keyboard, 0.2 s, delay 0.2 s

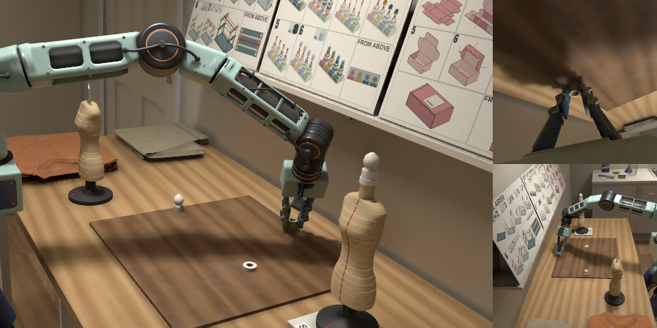R 153 596 1317, -3 86 50, -100 0 -6, 24. Base. Camera 634, 2 33 94, 100 -7 0

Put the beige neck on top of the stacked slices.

> a3 r6 x5
